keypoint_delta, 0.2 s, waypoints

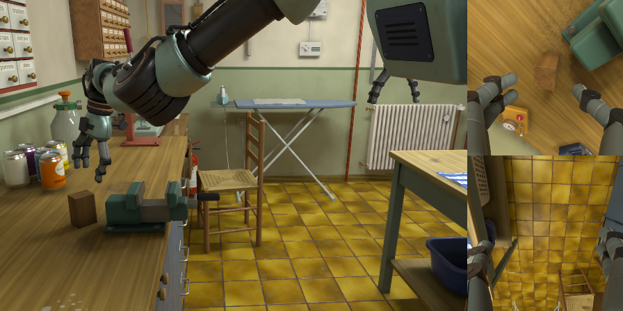R 505 152 1163, 0 100 0, -99 0 -15, 126, tips 0 -75 146, 12 74 147, -12 74 147. L -352 292 864, -25 97 1, 72 19 -67, 67, tips 0 42 145, 12 -42 147, -12 -42 147. Camera 1315, 0 28 96, 100 -1 0

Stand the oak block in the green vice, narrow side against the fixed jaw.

R500500501501501499501500499 L492508488498501497496497508t500500500i500500500m500500500
